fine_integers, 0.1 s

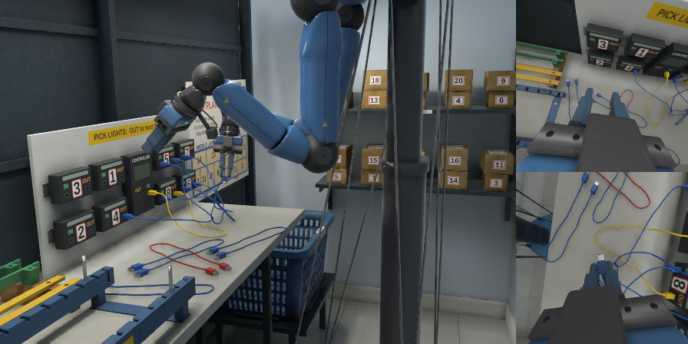R 452 -94 183, -2 38 -93, 94 33 11, 15. L 458 338 333, 70 0 -71, -1 -100 0, 34. Base. Camera -189 1410 495, 33 -93 -19, -94 -33 -3
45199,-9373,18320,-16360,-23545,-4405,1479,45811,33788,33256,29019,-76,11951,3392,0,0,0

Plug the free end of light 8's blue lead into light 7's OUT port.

45578,-10118,20680,-18280,-22165,-5051,0,45826,33809,33241,29021,-74,11947,3392,-10,-2,-2
